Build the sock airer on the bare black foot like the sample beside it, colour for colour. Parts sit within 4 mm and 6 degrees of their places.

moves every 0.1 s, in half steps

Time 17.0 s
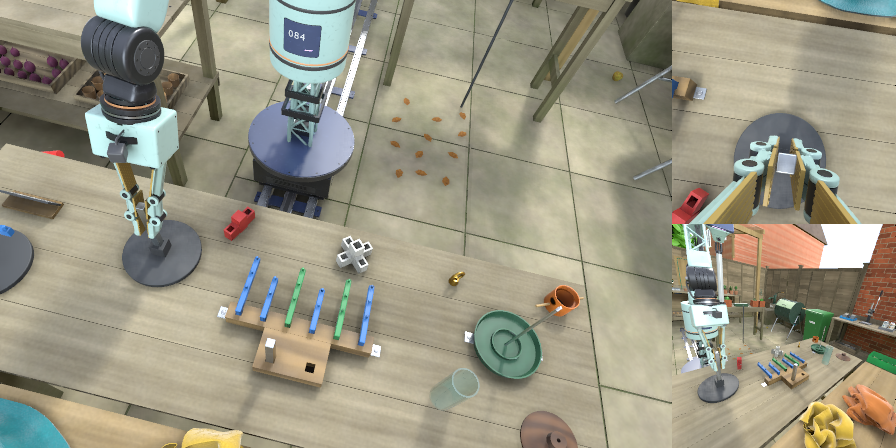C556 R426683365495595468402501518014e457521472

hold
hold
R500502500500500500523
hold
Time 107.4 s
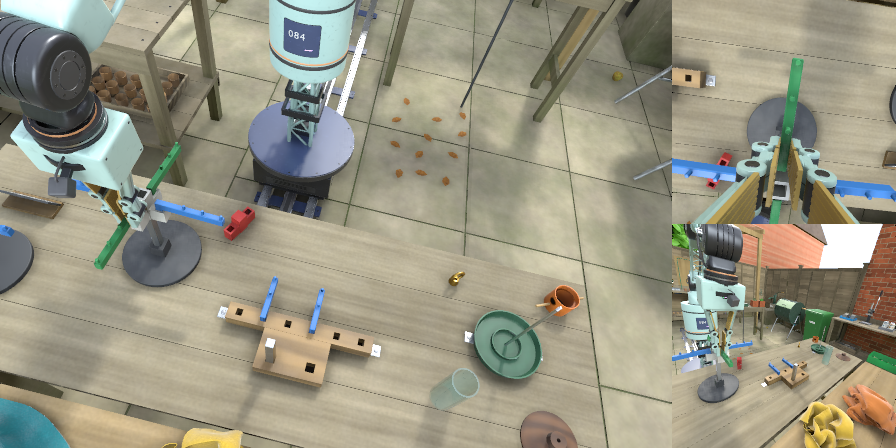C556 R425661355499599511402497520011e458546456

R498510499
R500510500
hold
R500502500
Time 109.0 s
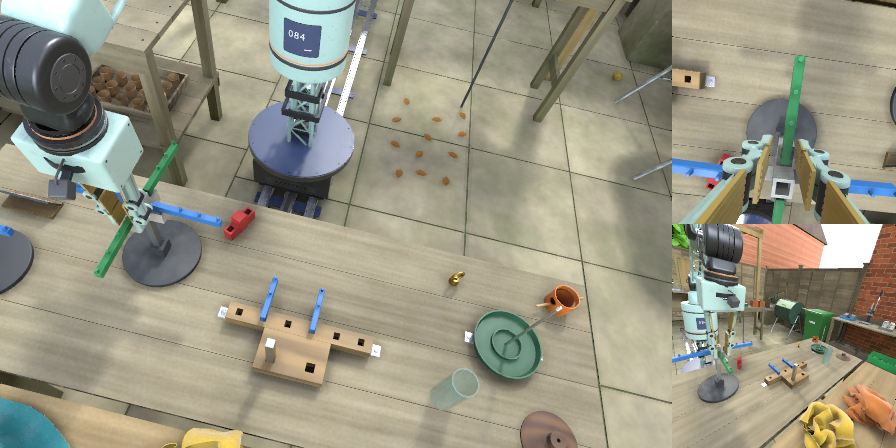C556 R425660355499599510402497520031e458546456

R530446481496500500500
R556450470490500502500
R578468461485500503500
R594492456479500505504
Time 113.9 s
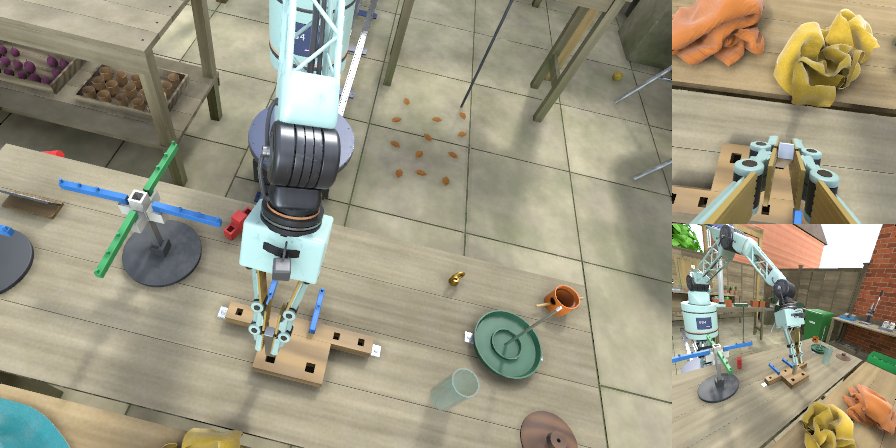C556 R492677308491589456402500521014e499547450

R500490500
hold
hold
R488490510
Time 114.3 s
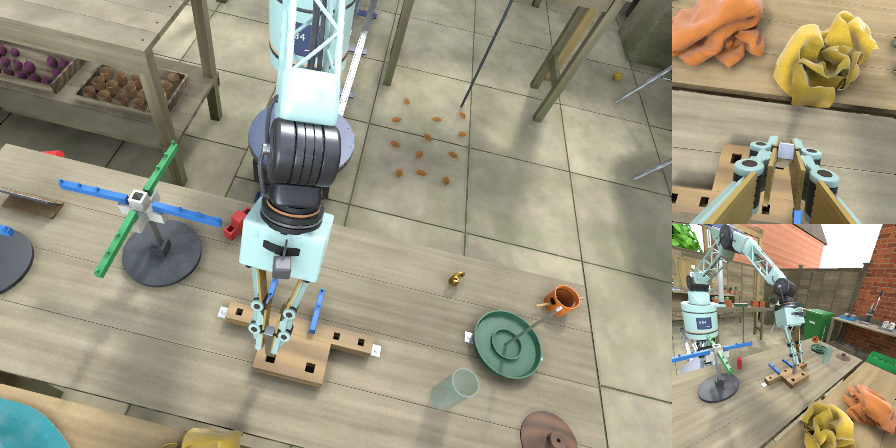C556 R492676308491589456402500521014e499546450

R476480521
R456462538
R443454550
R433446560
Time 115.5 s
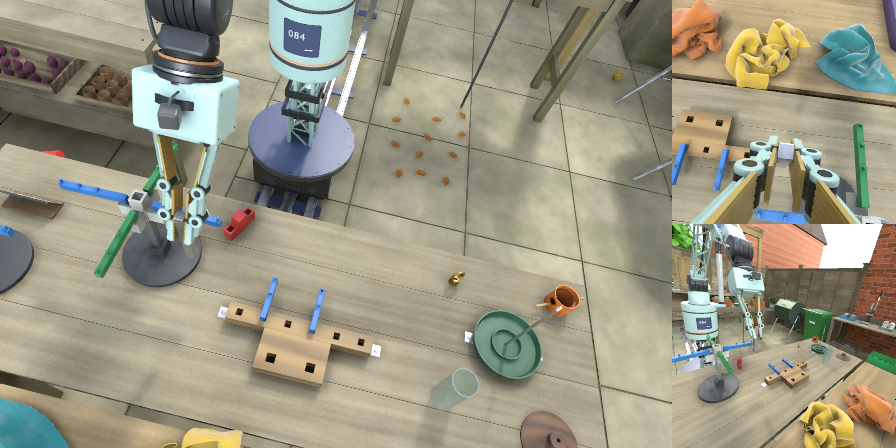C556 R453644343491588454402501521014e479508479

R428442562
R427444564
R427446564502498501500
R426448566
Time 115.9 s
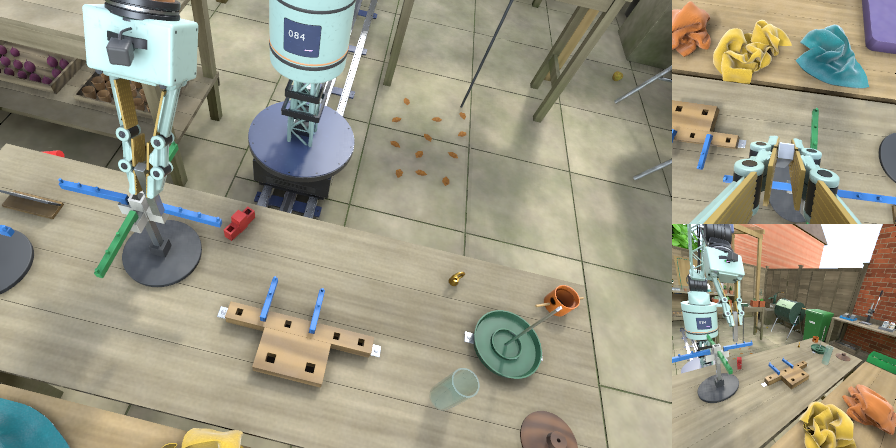C556 R440634355491588454402501520014e472498491

R427456564
R442490553
R458526535
R478546516504502502500
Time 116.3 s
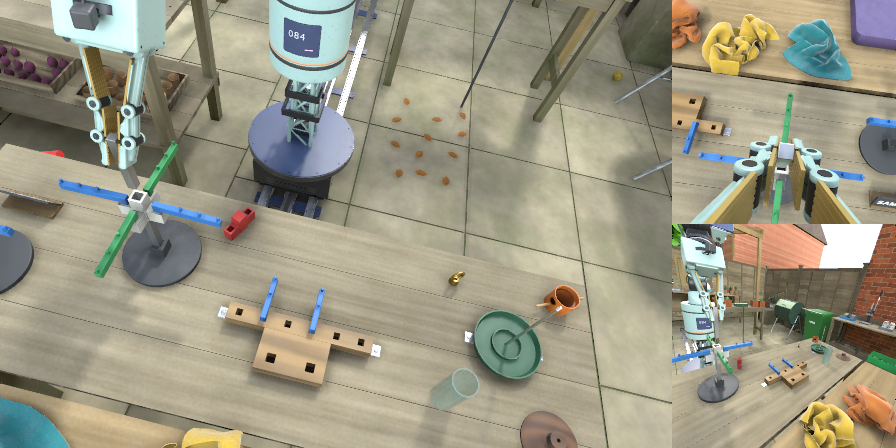C556 R426633366491589455402501520014e466493499

R493542505
R502528501
R500518500
hold
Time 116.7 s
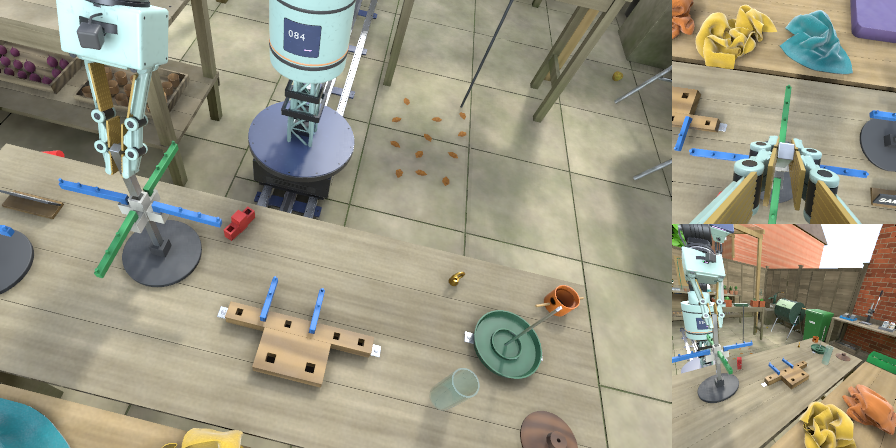C556 R426638366490589455402500520014e465495496

R500500500
hold
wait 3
R501500498
R501500498500502500500
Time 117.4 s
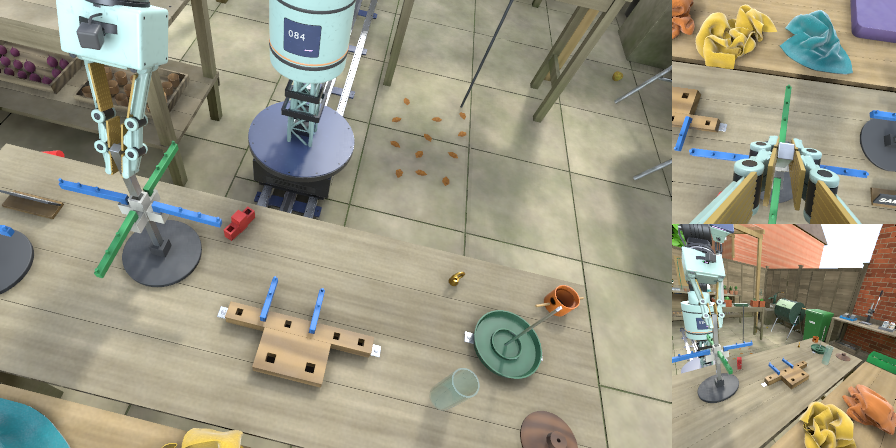C556 R426638366491589455402500520014e465495496

hold
R501504498
R500508500
R500512500
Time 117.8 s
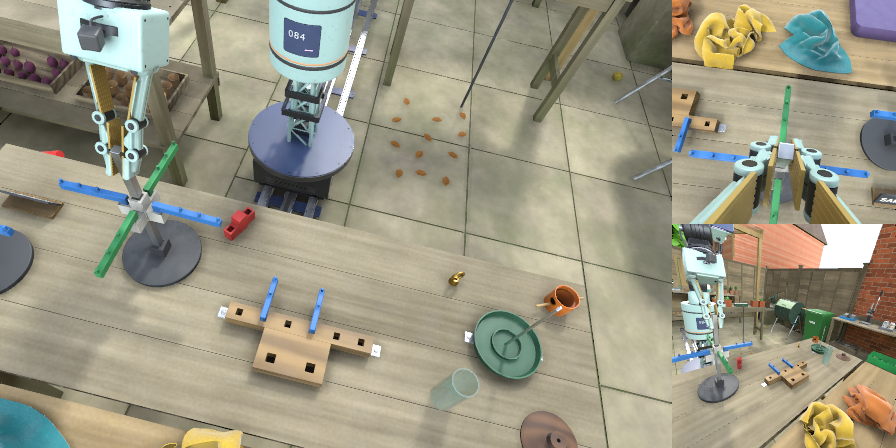C556 R426638366490589456402500521014e465496495

R500512500
R500512500
R498512499
R500510500
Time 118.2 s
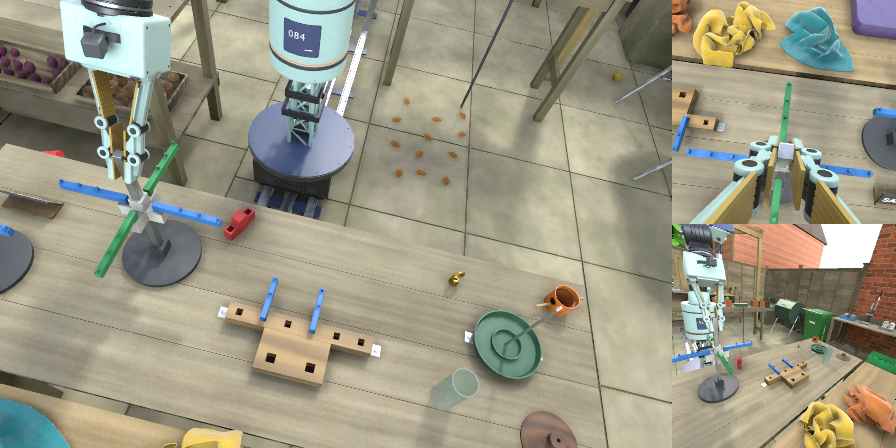C556 R426641366490589456402500521014e465496494

R500510500
R500510500
R500512500
R500512500
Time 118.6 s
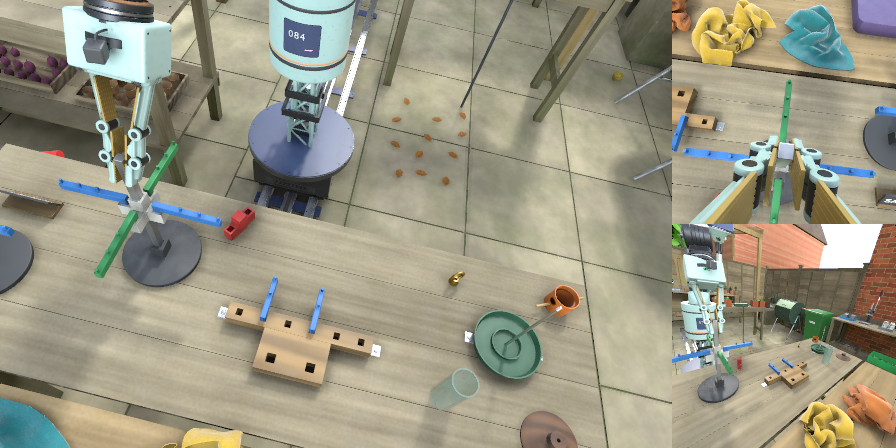C556 R426643366490589456402500521014e464497493

R500510500
R500510500
R500510500
R500510500
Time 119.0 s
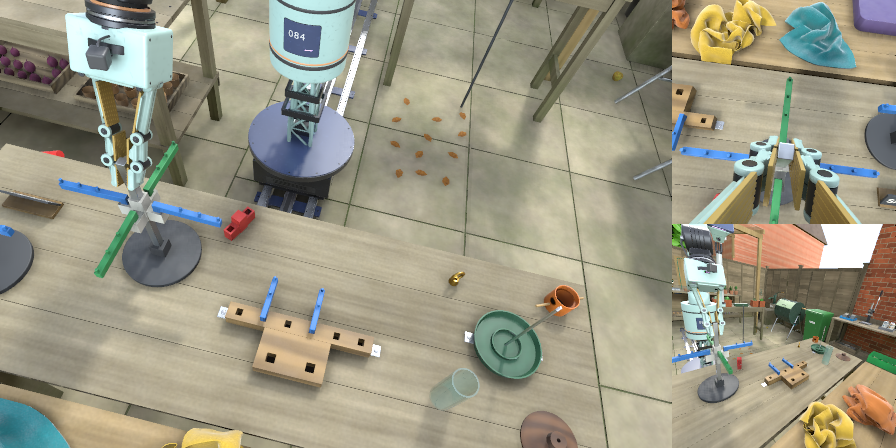C556 R426645366490589456402500521014e464498492

R500510500
hold
hold
hold
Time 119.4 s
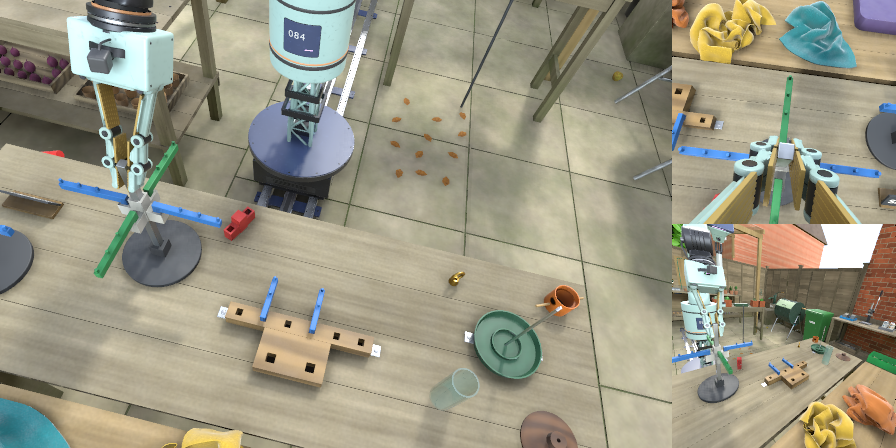C556 R426647366490589456402500521014e464499492

R500504500500500500523
hold
hold
hold
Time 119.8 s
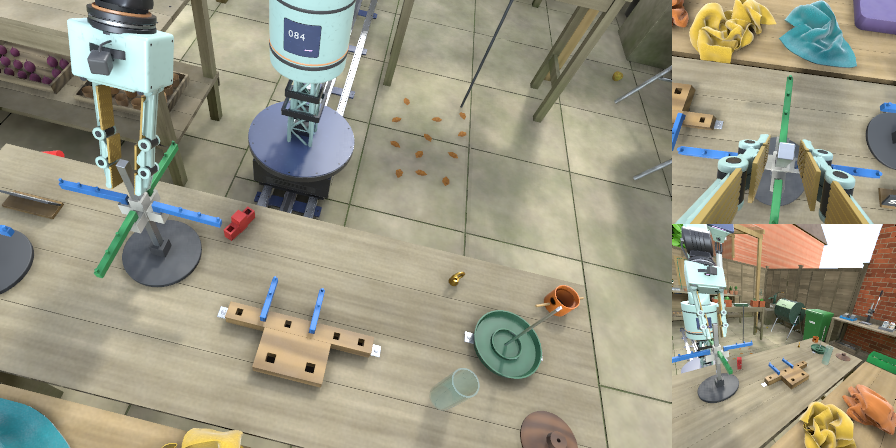C556 R426647366490589456402500521038e464499492

R501496503
R503484508
R504466518
R507442530
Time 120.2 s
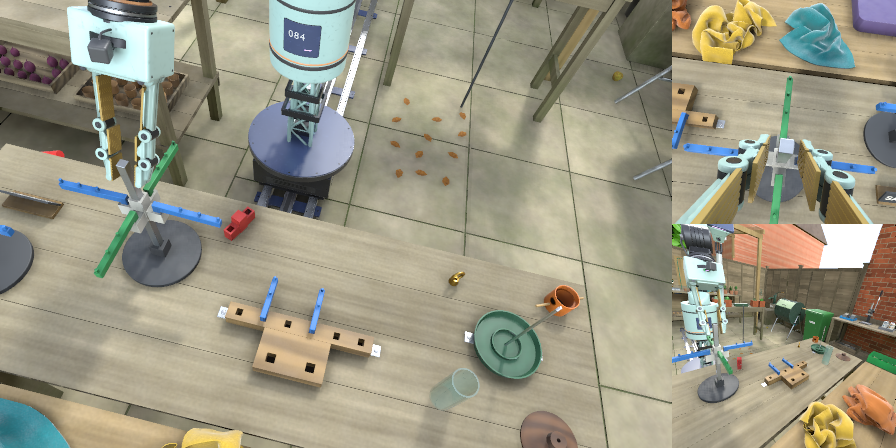C556 R427644368490589455402500521038e465497494

R516434539500502500500
R543470544503506499500
R570522547505510498504
R582558542507512499500
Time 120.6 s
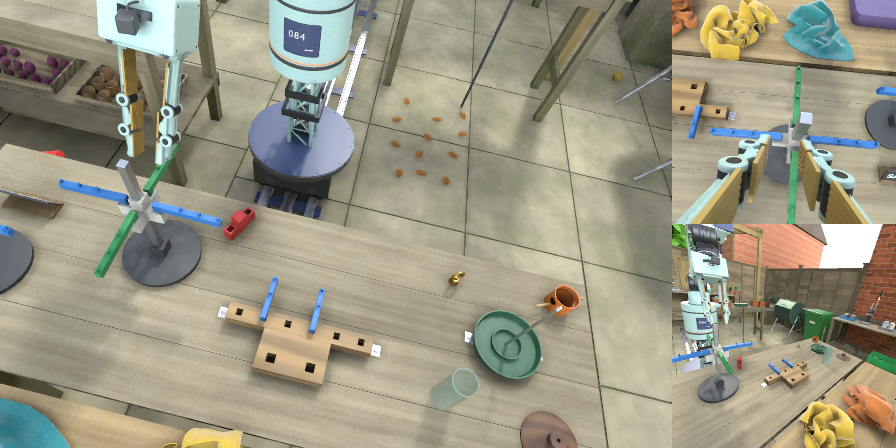C556 R435638377489589456403500525038e471489502

R584564543510514498507
R580564541511516496500
R579570538511518496504
R575574534509518496500
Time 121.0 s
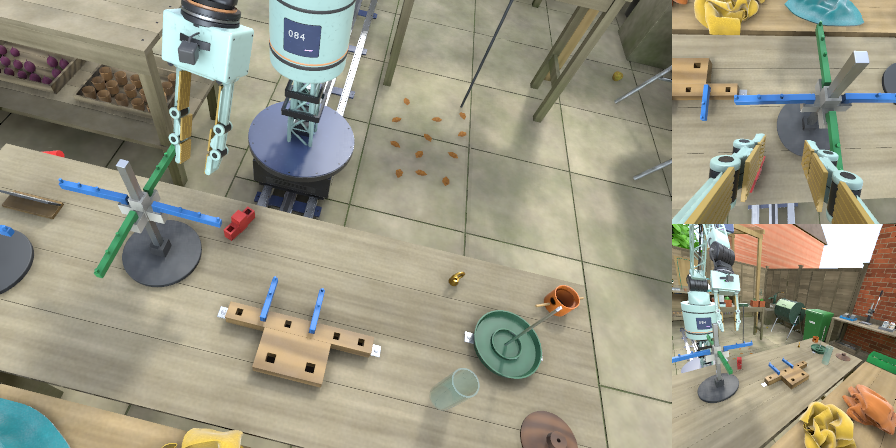C556 R453653386485592463407500537049e480490498

R572578530509516496503
R562586527509516496500
R555592524509516496500
R544602515507516495500
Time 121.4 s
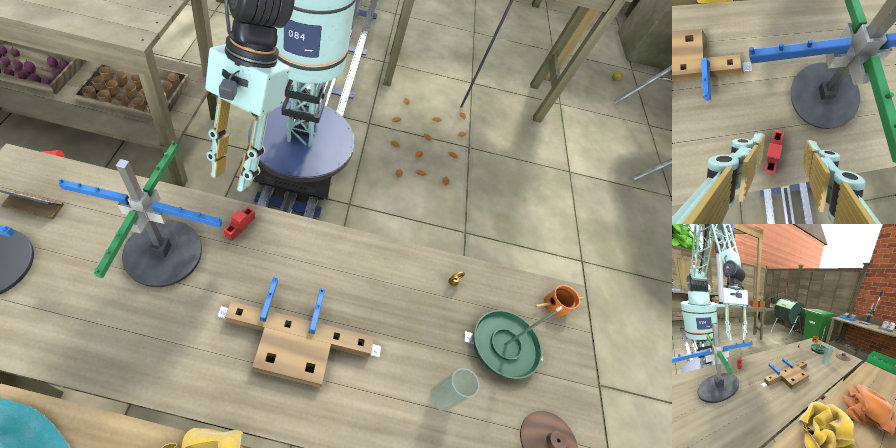C556 R465669391483594469412499547052e487497489

R531602509507516495500
R517594502505512494500
R508578497504506497500
R501554498501502498500
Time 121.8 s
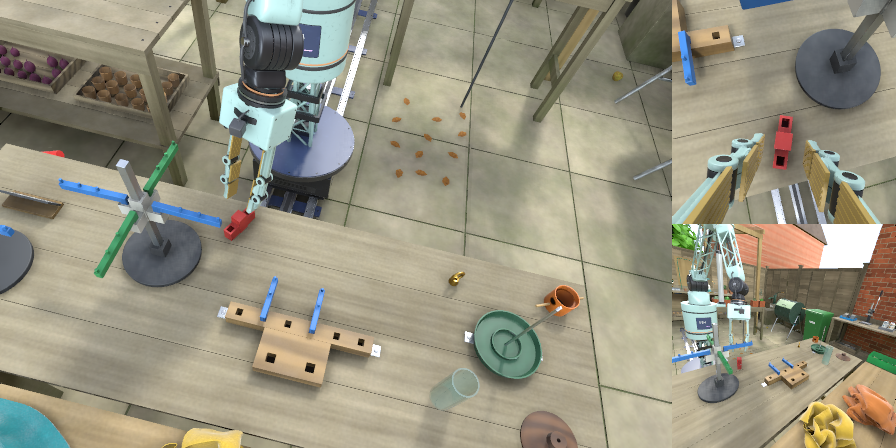C556 R469690392483595475416499554052e489509477

R501534498
R498514499
hold
hold
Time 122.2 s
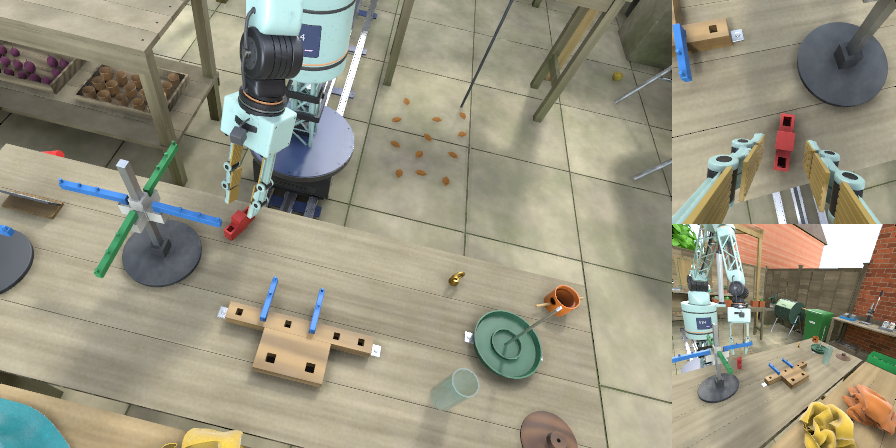C556 R469693391483595475416500554052e488512474

hold
R495514497
R492528494
R490546488
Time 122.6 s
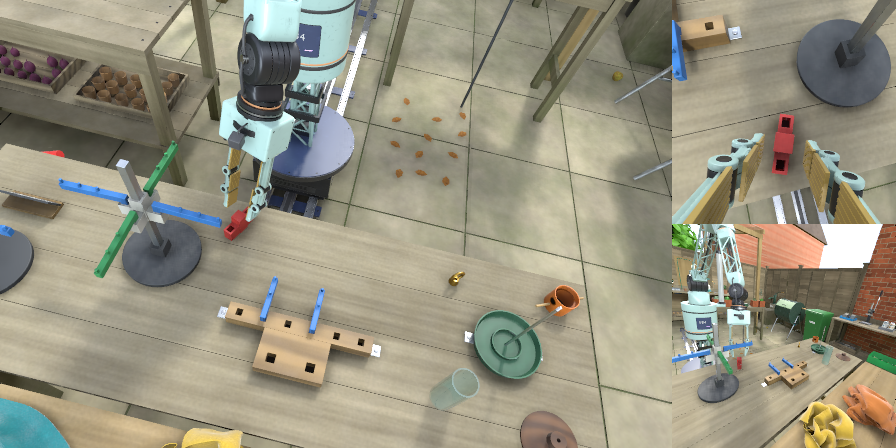C556 R468697390483595475416500554052e488514472

R489550486
R491544487
R494530490
R498516495
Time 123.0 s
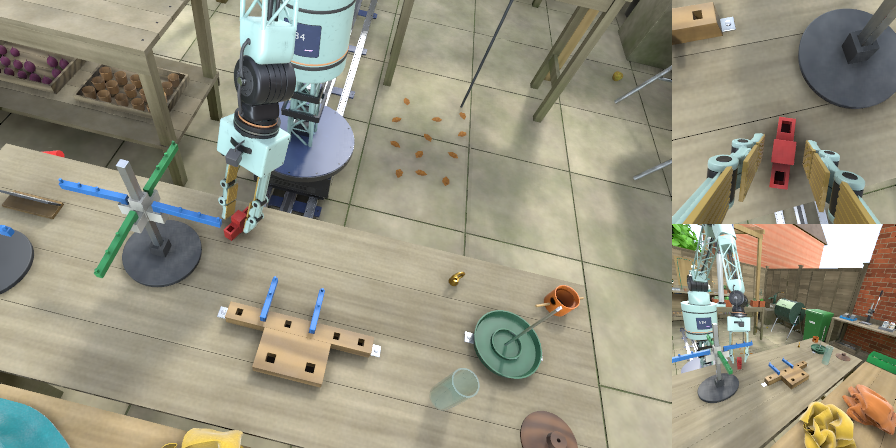C556 R467705388483595475416500554052e486521466

R497510496
hold
hold
hold
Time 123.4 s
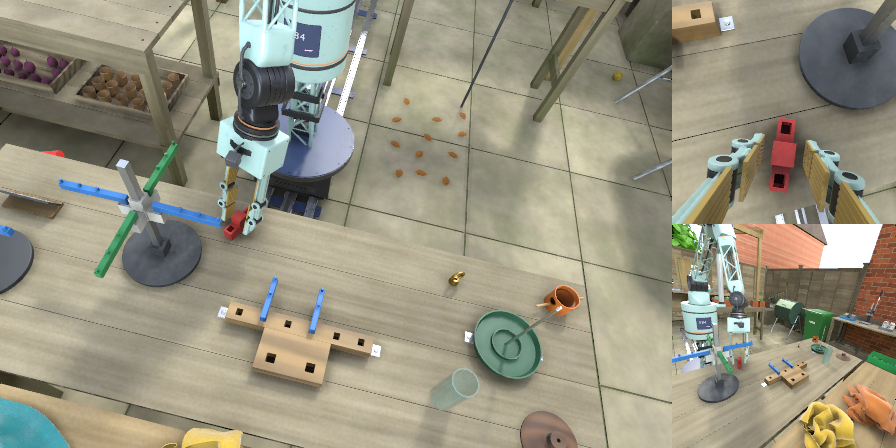C556 R466706388483595474416500554052e486522466

R500500500500500500460
R500500500500500500460
R500500500500500500460
R500500500500500500461
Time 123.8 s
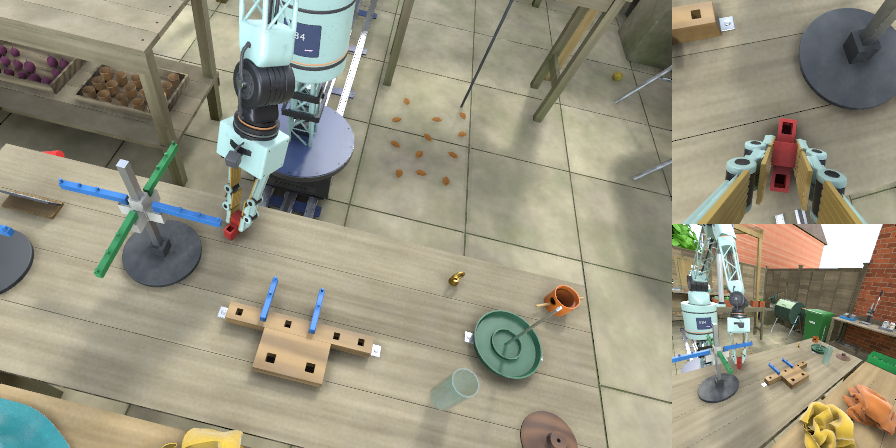C556 R466706388483595474416500554025e486522466

hold
hold
R500496500
R500480500
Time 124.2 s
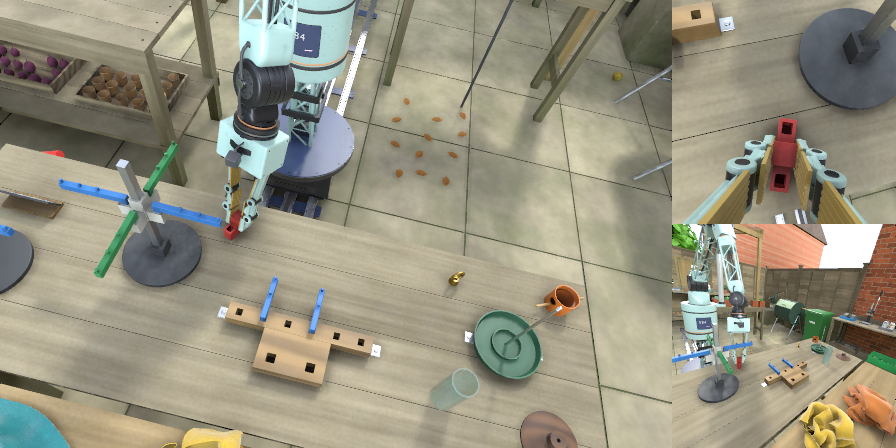C556 R466706388483595474416500554025e486522466

R500462500
R502452501
R502454501
R500472500
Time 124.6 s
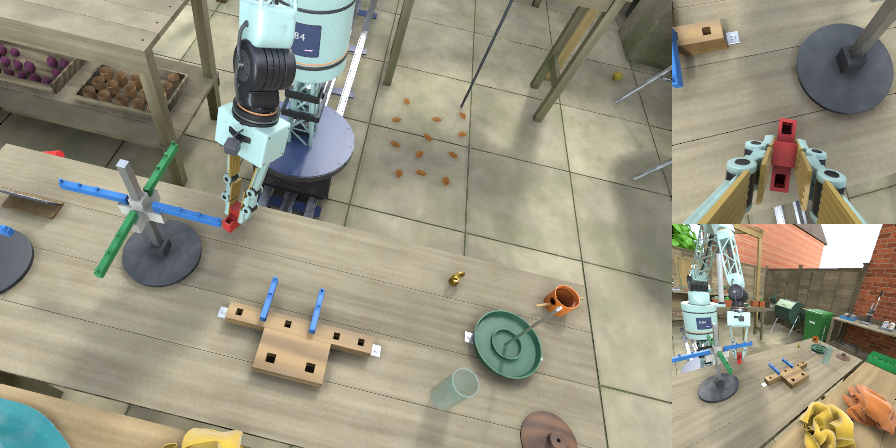C556 R467696388483595474416500554025e486516470

hold
hold
hold
R500480500500502500500
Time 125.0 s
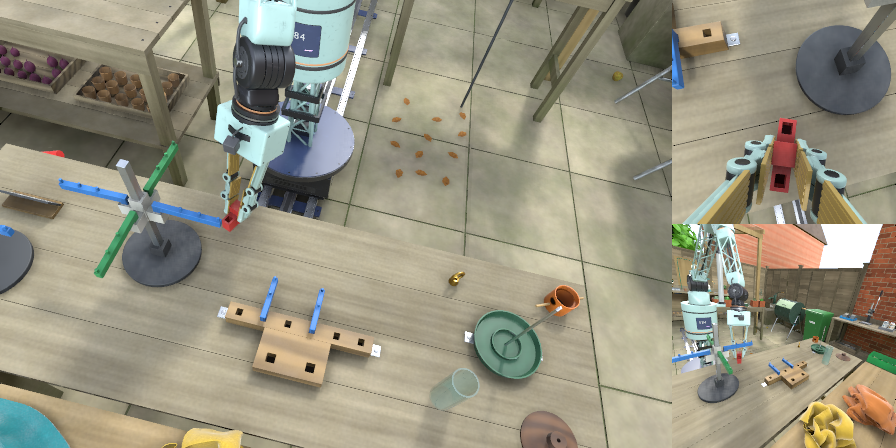C556 R466696388483595475416500554025e486515471

R500458500500506500500
R499428502500514500500
R498410499500522500500
R496396498503532499500
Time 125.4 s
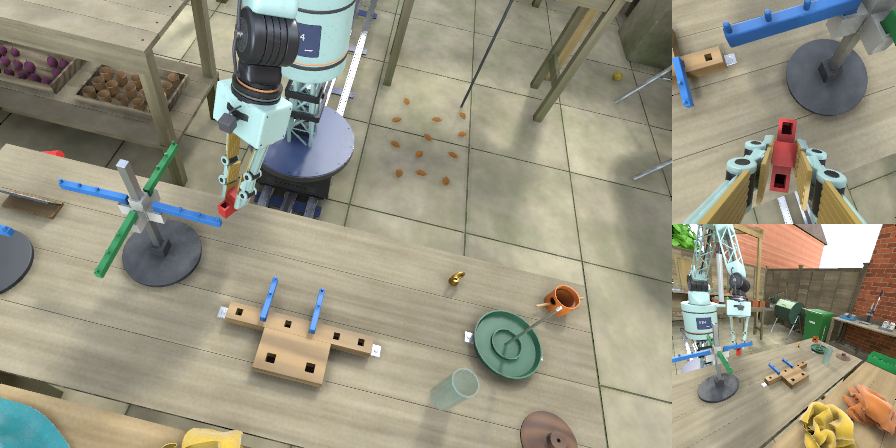C556 R466683388481595475421501562025e488507478

R495392497502538501500
R493392496502540501500
R491392495502538501500
R488392492502538501500
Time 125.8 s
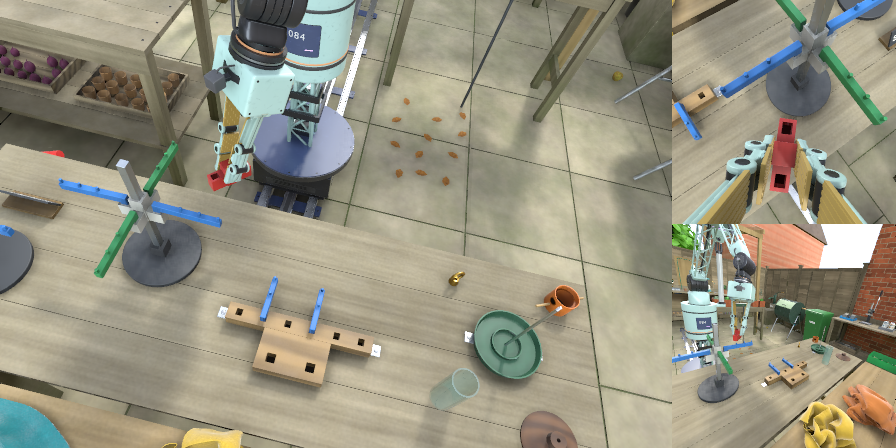C556 R465658387476595483444501583025e491498487

R487392491502540501500
R481394488501540503500
R476394486501540503500
R467398481501540503500
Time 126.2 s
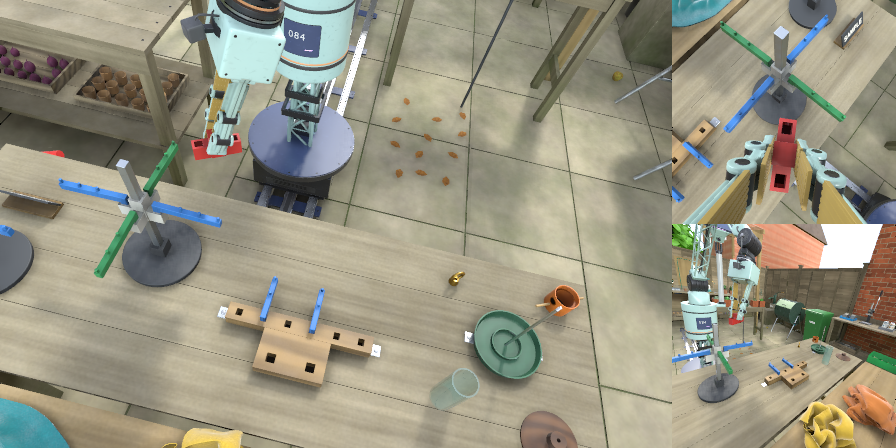C556 R461635385472596491469500595025e492493493

R458404476502540501500
R443420467501540503500
R429438459501540503500
R413468451501540503500
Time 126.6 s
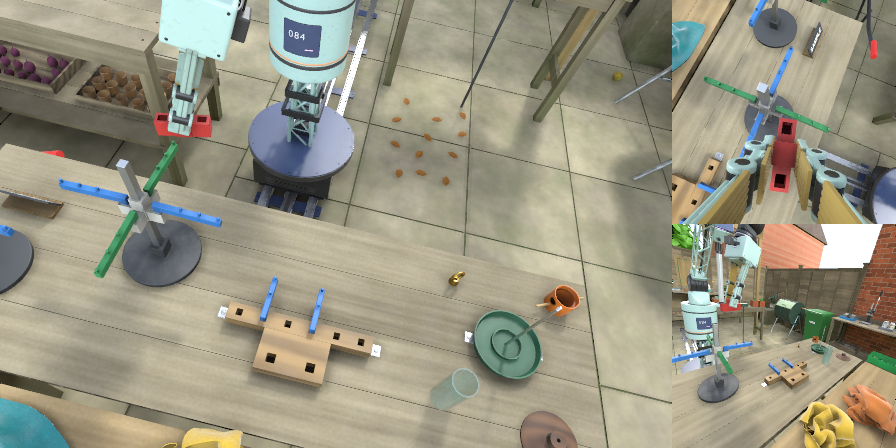C556 R449619378471596500498499600025e487496489

R406492448499538502500
R402510446498532504500
R407518448497526505500
R430530460497514505500
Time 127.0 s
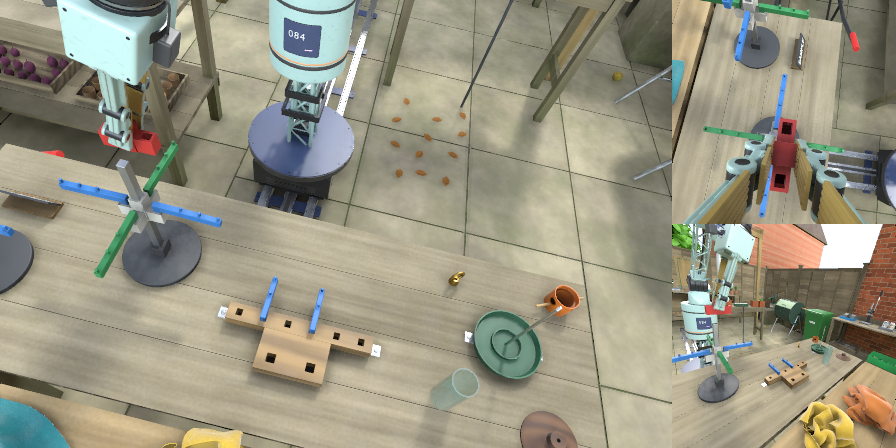C556 R432620368472596507518498598025e476511476

R458538476
R482530491497500505500
R495518497
R500508500
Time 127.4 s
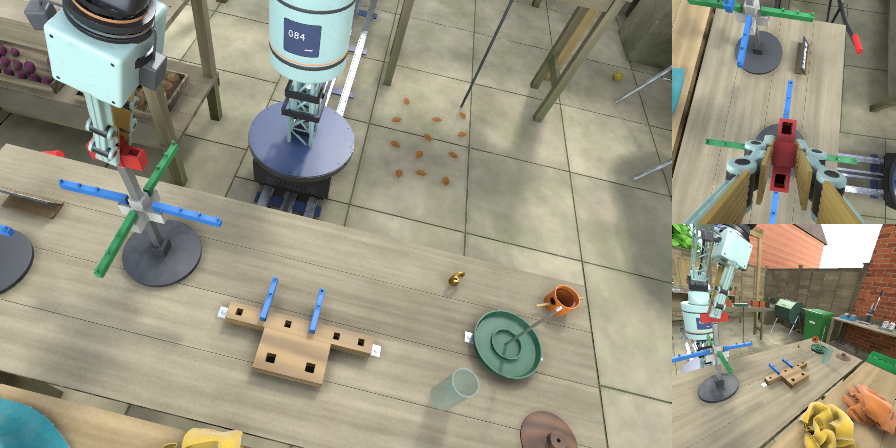C556 R427626365470595506520500598025e474516472

hold
hold
hold
R500502500
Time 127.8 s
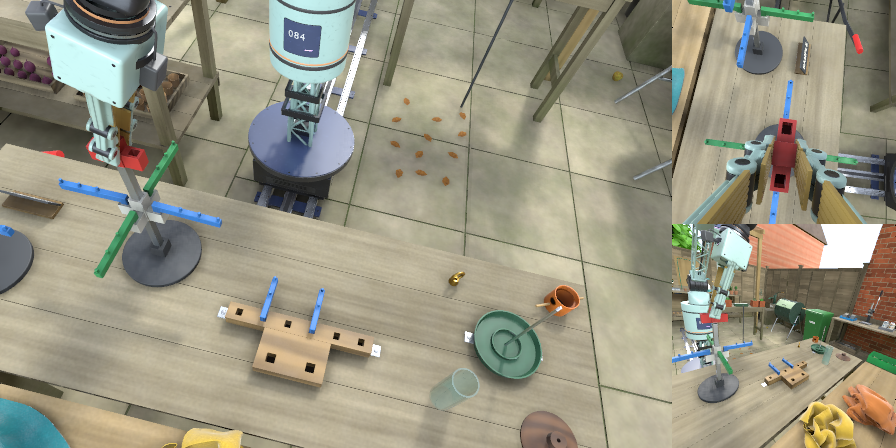C556 R427627365470595506520500598025e474516472

R499506502501500498500
R499510502
R497510501
R500510500
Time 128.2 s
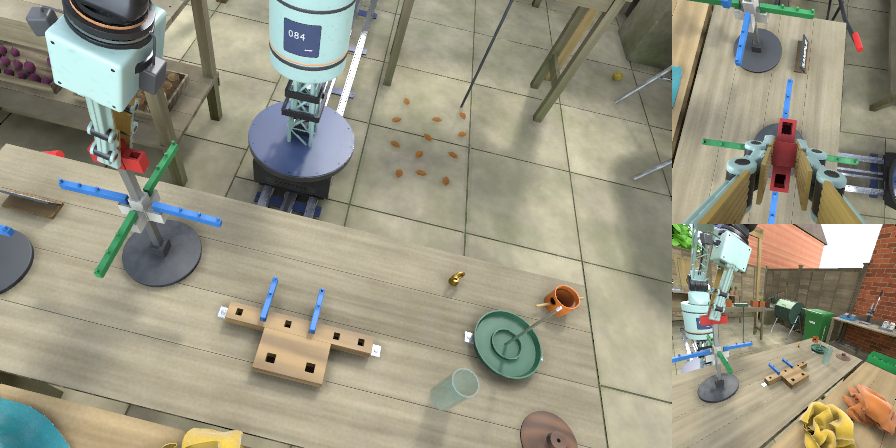C556 R426629366471596507520499598025e473517472

R500510500
R500512500
R500510500
R500510500
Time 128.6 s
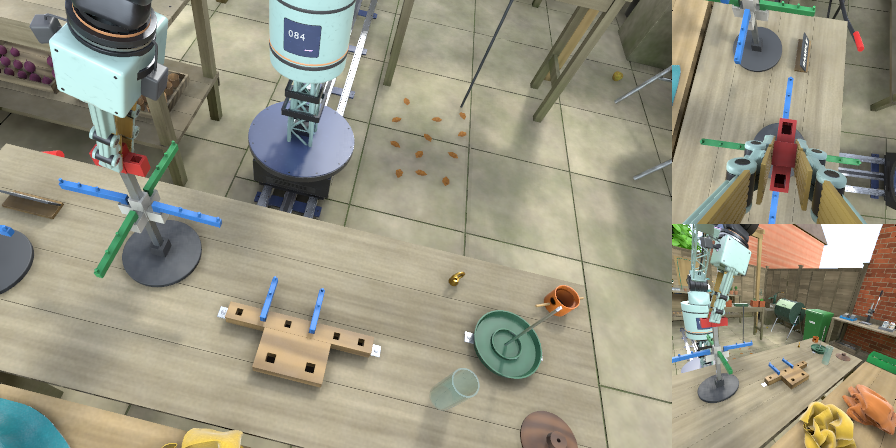C556 R426631366471595507520499598025e473517471

R502510501
R500512500
R500512500
R500512500
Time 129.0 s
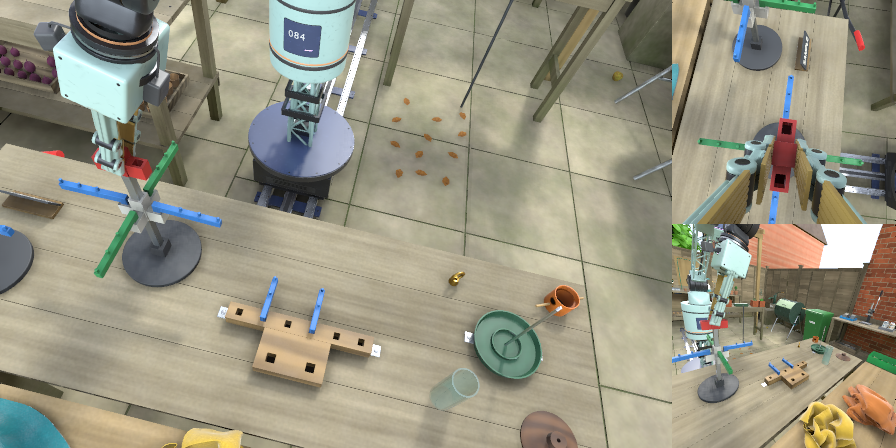C556 R426633366471595507520499598025e473518471

R500510500
R500510500
R500512500
R499510502
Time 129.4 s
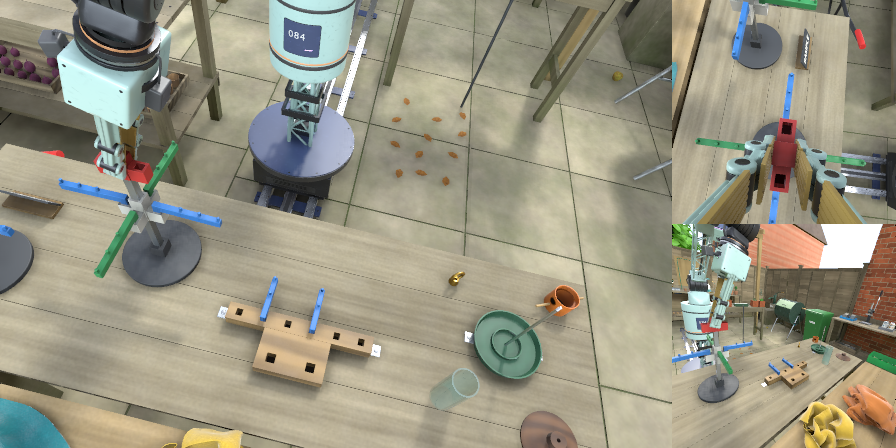C556 R426636366471595507520499598025e473518470

hold
hold
hold
R500502500502500501521
hold
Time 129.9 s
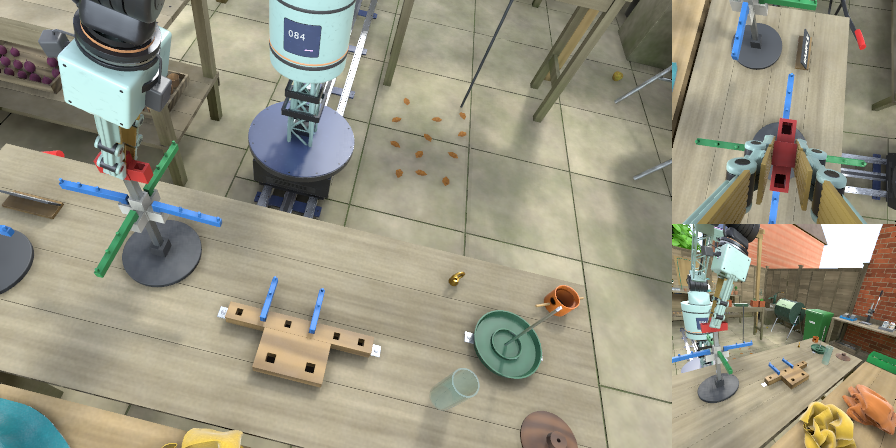C556 R426636366471595507520499598025e473518470

hold
hold
hold
hold
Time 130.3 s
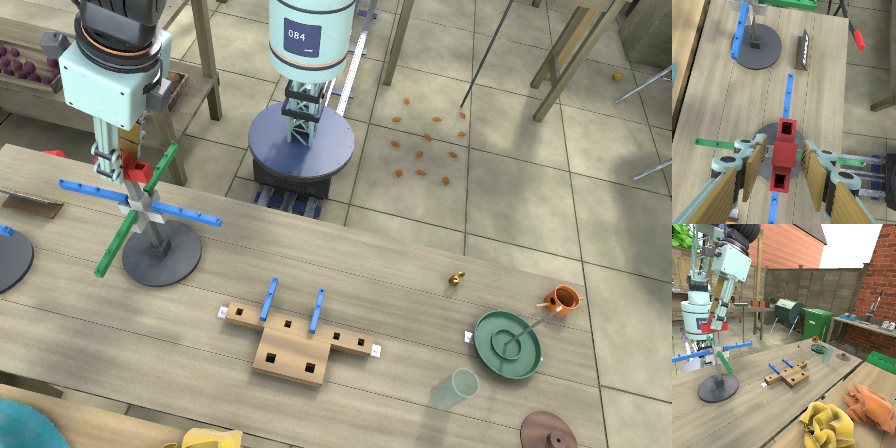C556 R426636366471595507520499598046e473519470

R503492499
R508474497
R526462493500498500500
R547458486500496500500
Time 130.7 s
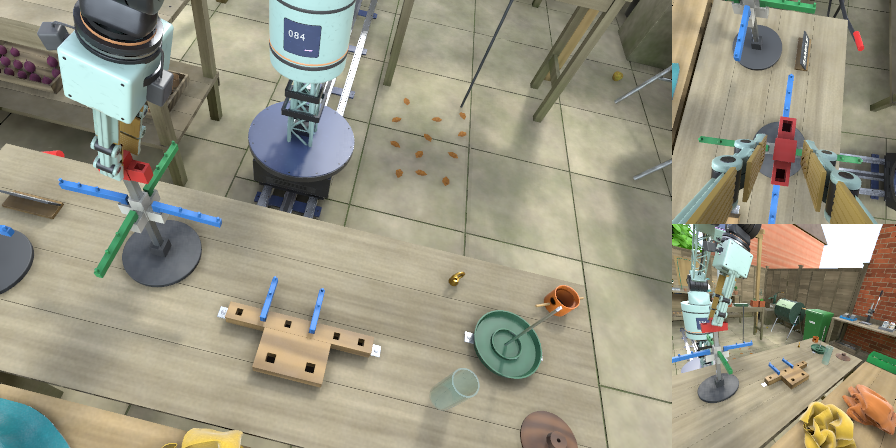C556 R429631365471595507520499598046e475518471

R570472477500488500500
R587492470500476500500
R594512469500468500500
R591520470499464502500
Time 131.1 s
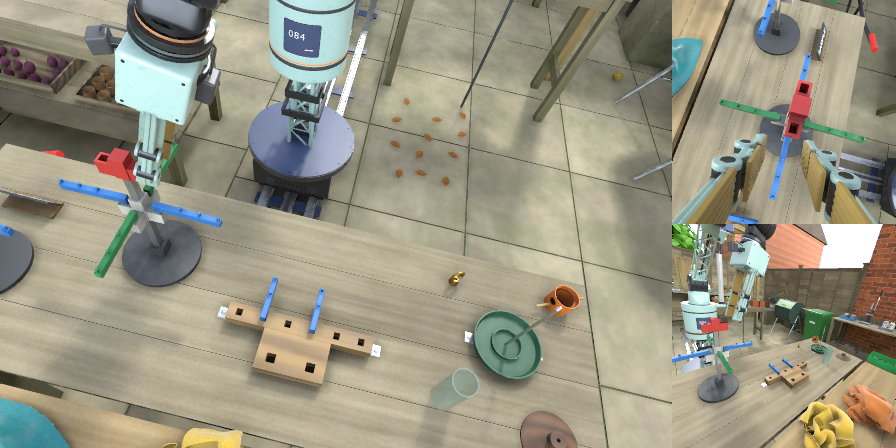C556 R445629360470595503505499600046e484516471

R587520470499462502500
R587518470498462499500
R587520470498462499496
R583522473498462499500
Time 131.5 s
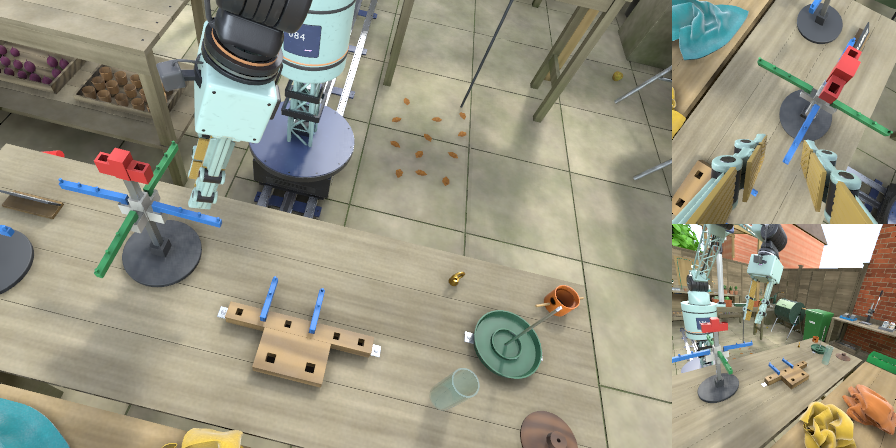C556 R463633354469595494477499597046e494515471

R586522472498460499493
R584526471498460499500
R582528470498462499500
R581534469498462499500
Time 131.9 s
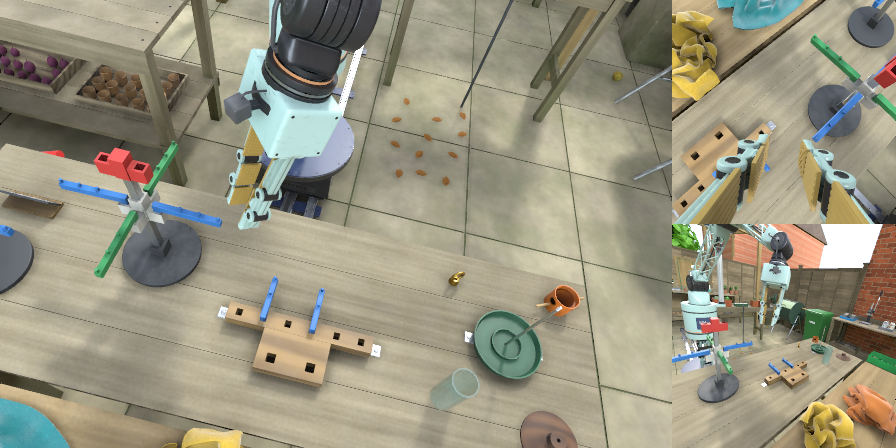C556 R481638348471595485451498587039e502516470

R577540472499462497495
R574546473497462496500
R570552473496462498500
R565560473496460498500
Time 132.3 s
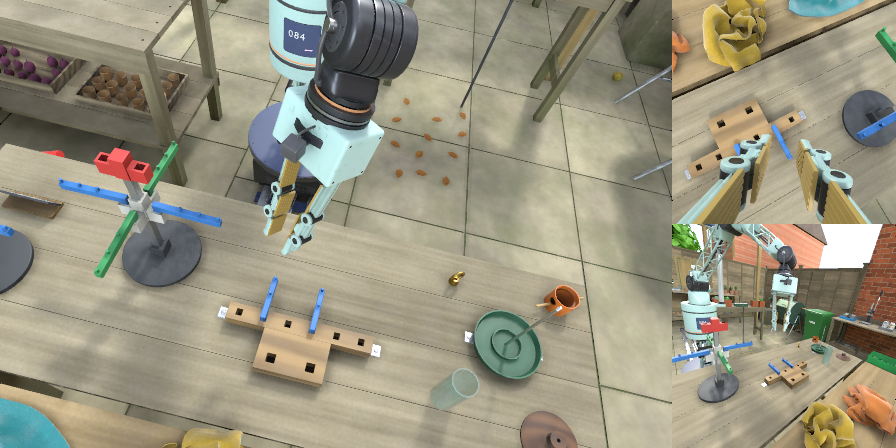C556 R495646343475595479432498573034e509519468

R559566476496460498497
R552572477497462496500
R545578478497462496500
R535584480496462498500
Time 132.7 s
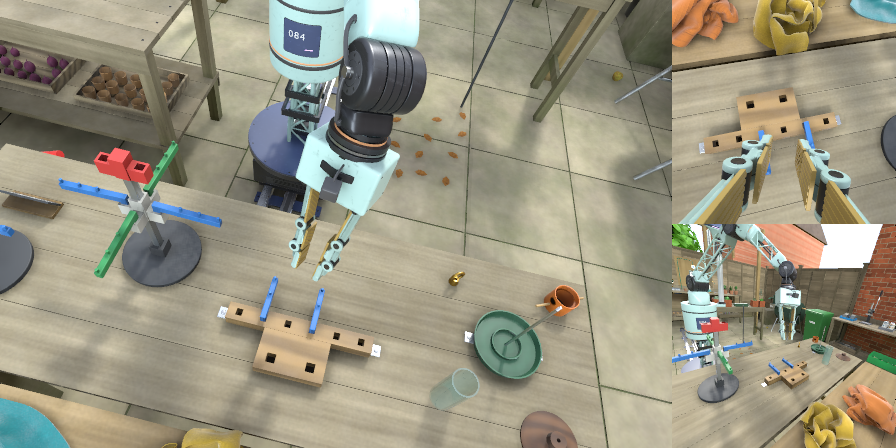C556 R509662337483594472413499549031e512525463

R527590482496462498500
R522594484497462496500
R513594484497468496500
R505588489499480497500
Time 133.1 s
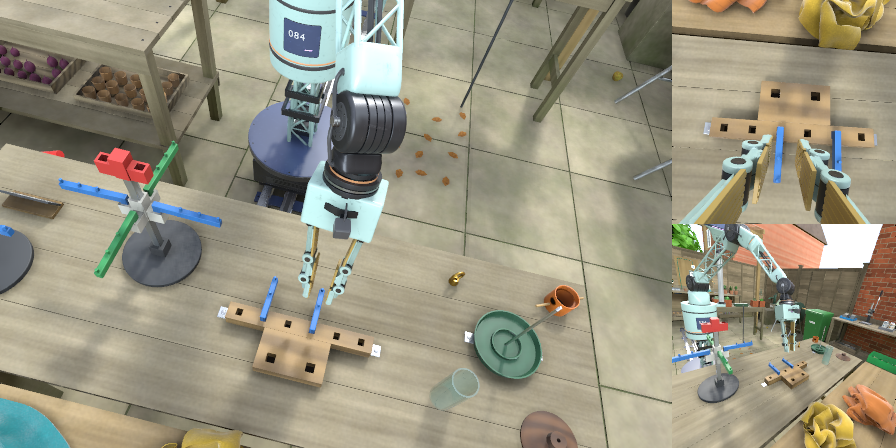C556 R514681333491594468403499525031e512534457

R501568494498490499500
R498548495
R498524499
R498510499
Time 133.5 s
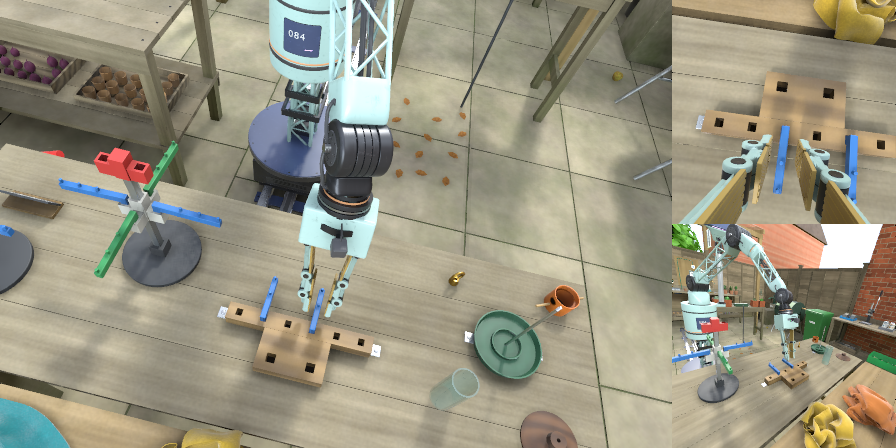C556 R514692332493594467402499520031e512541454

hold
hold
hold
R498518495
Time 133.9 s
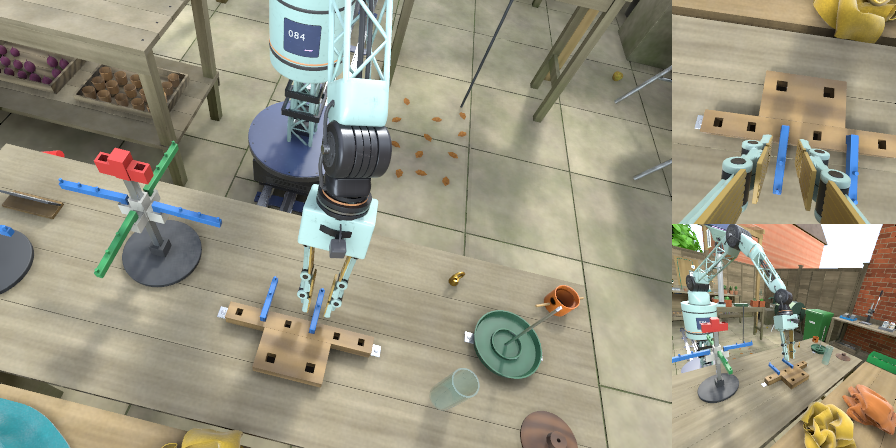C556 R514693332493594466402500520031e511541453

R497536487501500498500
R497550483
R497546483
R499532488
